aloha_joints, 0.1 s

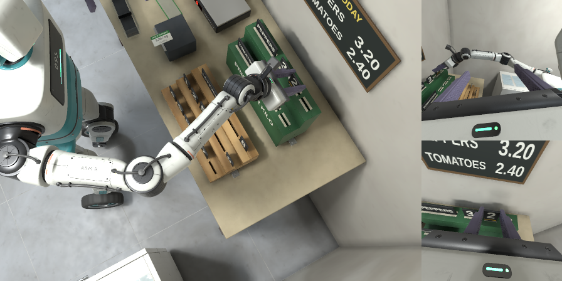R joints 94 19 -91 60 71 -44 -151, 779 -71 271, 74 28 -62, 36 -93 0, 44. L joints 61 56 -9 133 -67 62 27, 336 80 516, 31 -93 -20, -87 -36 35, 128. Torso joints 391. Base. Camera 460 -500 1312, 5 26 -96, 99 -13 2
[1.071, 0.982, -0.152, 2.319, -1.162, 1.090, 0.479, 1.00, 1.649, 0.334, -1.597, 1.044, 1.242, -0.769, -2.631, 0.34, 0.391, 0.000, 0.000, 0.000]

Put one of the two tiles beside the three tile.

[1.071, 0.981, -0.153, 2.319, -1.161, 1.089, 0.479, 1.00, 1.628, 0.283, -1.589, 0.946, 1.258, -0.744, -2.686, 0.26, 0.391, 0.000, 0.000, 0.000]
